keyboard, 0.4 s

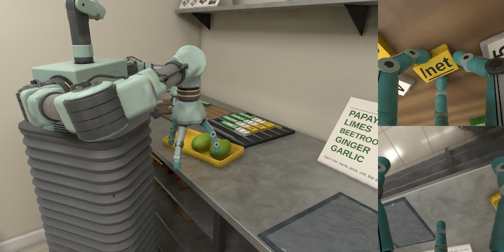R -3 336 683, 0 100 0, 35 0 94, 142, tips 0 -82 147, 71 41 147, -71 41 147. L -69 496 1575, 0 100 1, -64 -1 77, 39, tips 0 28 146, 24 -13 146, -24 -13 146. Base. Camera 523, 0 36 93, 100 0 0

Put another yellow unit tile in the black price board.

L> d8 r32 s6 e3 x16 thumb 0 -1 0 index -2 1 -1 middle 1 -1 -1
